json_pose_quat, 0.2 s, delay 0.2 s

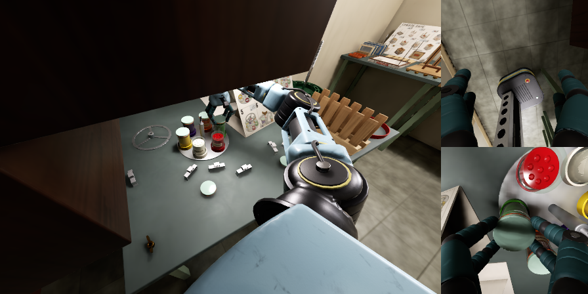R 501 -476 107, -1 0 -100, 47 88 -1, 40, tips 19 -28 130, 19 28 131, -19 27 131, -19 -28 131. L 203 497 132, 0 0 -100, 87 -50 0, 112, tips 19 66 131, 19 -66 131, -19 -66 131, -19 66 131. Base. Head -47 46. Camera 107 -59 515, 47 -51 -72, -73 -68 0
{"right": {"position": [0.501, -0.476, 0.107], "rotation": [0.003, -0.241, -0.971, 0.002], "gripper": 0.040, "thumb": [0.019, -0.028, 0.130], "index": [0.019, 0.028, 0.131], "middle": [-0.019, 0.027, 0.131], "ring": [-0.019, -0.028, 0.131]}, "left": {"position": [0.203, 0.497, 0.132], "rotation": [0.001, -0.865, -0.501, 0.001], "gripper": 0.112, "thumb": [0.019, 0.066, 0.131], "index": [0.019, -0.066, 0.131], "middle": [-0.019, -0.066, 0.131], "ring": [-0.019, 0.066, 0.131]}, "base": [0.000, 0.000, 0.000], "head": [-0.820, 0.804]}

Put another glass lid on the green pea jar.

{"right": {"position": [0.502, -0.476, 0.093], "rotation": [0.002, -0.241, -0.971, 0.002], "gripper": 0.026, "thumb": [0.019, -0.015, 0.127], "index": [0.019, 0.006, 0.124], "middle": [-0.019, 0.006, 0.124], "ring": [-0.019, -0.006, 0.124]}, "left": {"position": [0.203, 0.498, 0.132], "rotation": [0.000, -0.865, -0.501, 0.001]}, "head": [-0.818, 0.803]}
